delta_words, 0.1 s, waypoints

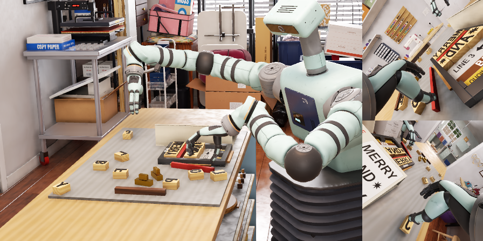R -170 497 2029, 1 100 0, -12 0 -99, 54, tips 13 6 105, 18 72 106, 4 72 105. L 42 561 1687, -30 95 6, 93 31 -20, 53, tips 13 -7 104, 18 -72 105, 3 -72 105. Base. Camera 617, -1 26 97, 100 3 0

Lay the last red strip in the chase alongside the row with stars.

R right 0 open 1t500500500m500500500 L left 1 up 1 ccw 2 close 8t500494500i500505500m500505500 B500499501
